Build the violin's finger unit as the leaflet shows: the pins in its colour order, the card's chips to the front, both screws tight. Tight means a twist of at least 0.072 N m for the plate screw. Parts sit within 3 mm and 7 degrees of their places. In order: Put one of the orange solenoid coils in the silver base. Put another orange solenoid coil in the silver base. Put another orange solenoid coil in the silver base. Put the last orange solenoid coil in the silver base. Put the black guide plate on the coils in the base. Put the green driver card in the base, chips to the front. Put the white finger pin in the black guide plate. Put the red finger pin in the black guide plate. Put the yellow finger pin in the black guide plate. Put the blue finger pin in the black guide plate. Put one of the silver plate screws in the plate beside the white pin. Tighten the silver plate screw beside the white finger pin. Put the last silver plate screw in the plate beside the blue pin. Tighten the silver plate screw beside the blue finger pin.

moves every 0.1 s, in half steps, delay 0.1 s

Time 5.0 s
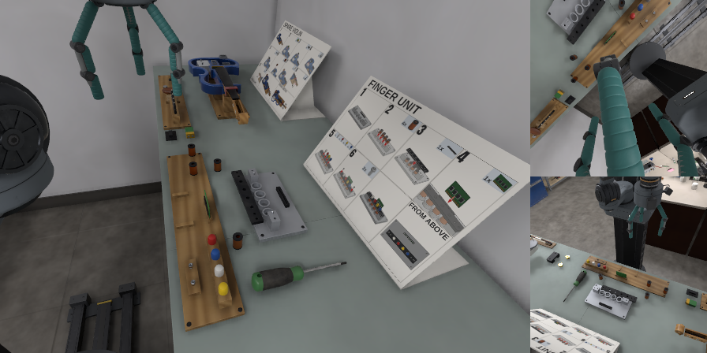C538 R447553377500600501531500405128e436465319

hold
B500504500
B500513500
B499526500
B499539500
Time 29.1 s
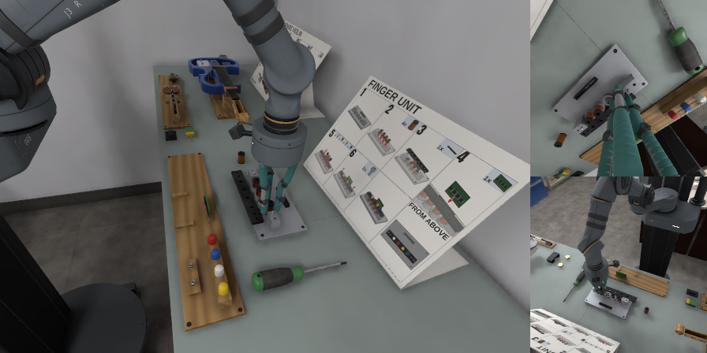C538 R511612366500600500532500405020e471495357

R500510500
R500506500
hold
hold
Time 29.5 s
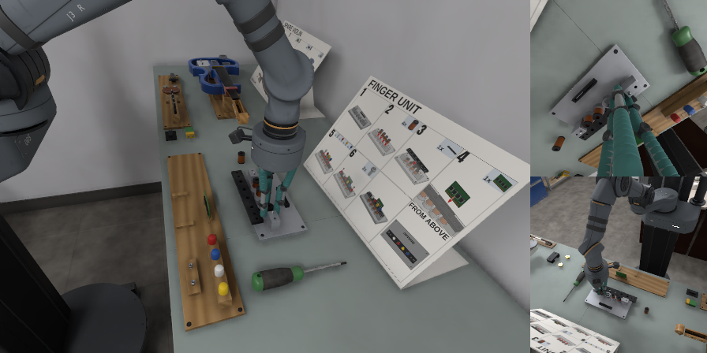C538 R511614366500600500532500405020e472497357

R500502500500500500510
R500502500500500500506
hold
hold
R500498500
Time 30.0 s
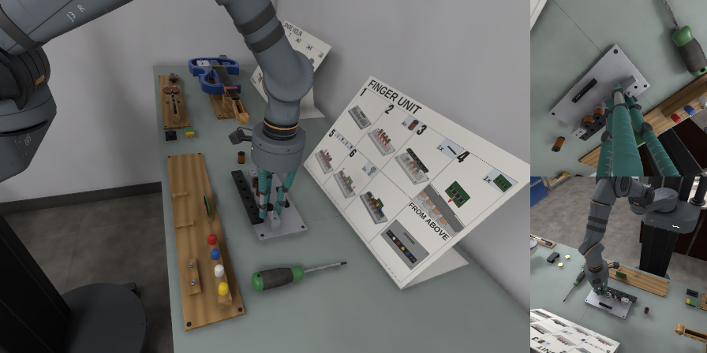C538 R511614366500600500532500405026e472497357

R500488500
R499478502
R497462505
R495450513500500500518
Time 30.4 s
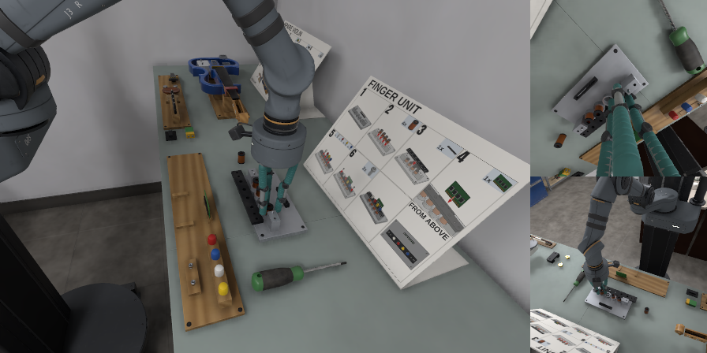C538 R511611367500600500532500405026e471495357

R489452533
R481462554
R472480578
R467494596
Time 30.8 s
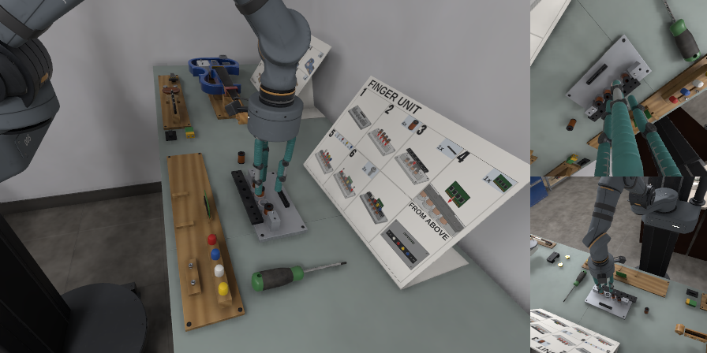C538 R508601375500600500532500405042e466489360

R465498602
R464500604
R463504606
R462510607
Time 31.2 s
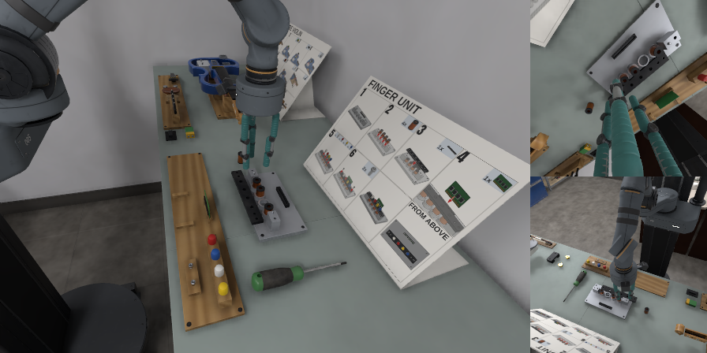C538 R500601398500600500532500405044e462488375

R466520598
R471530585
R478534563
R485532542
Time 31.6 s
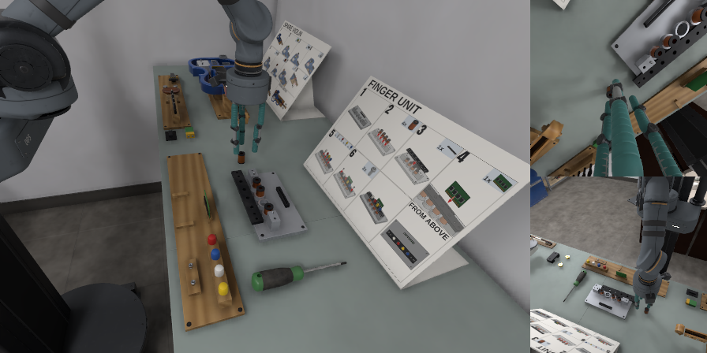C538 R493606418500600500532500405044e459491390

R493524521
R498514508
R499506502
hold
